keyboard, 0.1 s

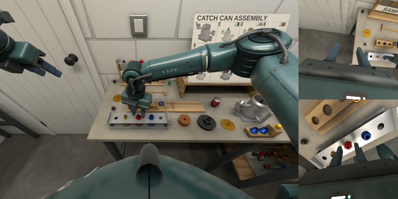R -48 396 297, 0 100 1, 95 1 -32, 35. L -347 208 332, 4 87 49, 100 1 -10, 50. Base. Head 0 46. Camera 470, 0 72 70, 100 0 0

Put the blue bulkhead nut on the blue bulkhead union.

R> d3 r3 w3 q3
